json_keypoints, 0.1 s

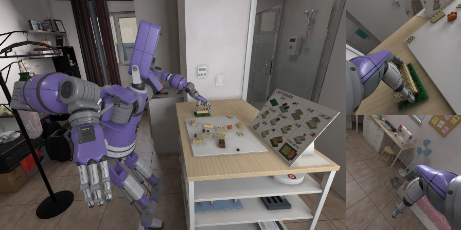R 209 -572 266, 0 0 -100, 54 -84 1, 96, tips 15 -12 123, 21 106 124, 4 106 125, -13 107 122. L 415 480 45, 0 0 -100, -98 -20 0, 96, tips 14 11 123, 23 -100 126, 6 -99 125, -11 -43 55. Base. Camera 448 -852 553, -20 91 -38, 98 19 -6
{"right": {"points": [208.9, -571.7, 385.7, 177.7, -523.6, 265.4, 240.7, -621.0, 266.0], "thumb": [15.0, -12.1, 123.1], "index": [21.1, 105.7, 124.2], "middle": [4.0, 106.3, 125.3], "ring": [-12.5, 106.7, 121.6]}, "left": {"points": [415.3, 480.1, 165.0, 358.9, 468.3, 44.9, 472.0, 491.9, 45.1], "thumb": [14.1, 10.9, 123.3], "index": [23.4, -100.3, 126.0], "middle": [5.6, -99.0, 125.3], "ring": [-10.8, -43.4, 55.4]}, "base": [0.0, 0.0, 0.000]}

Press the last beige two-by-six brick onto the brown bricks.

{"right": {"points": [208.9, -571.8, 385.5, 177.7, -523.6, 265.3, 240.6, -621.1, 265.8], "thumb": [14.9, -12.0, 123.1]}, "left": {"points": [415.5, 480.2, 165.9, 358.6, 468.2, 46.0, 472.2, 491.8, 45.8], "thumb": [14.1, 11.7, 123.3], "index": [23.4, -101.3, 126.1], "middle": [5.6, -101.6, 125.3], "ring": [-10.3, -42.9, 55.7]}, "base": [-0.1, -0.1, 0.000]}
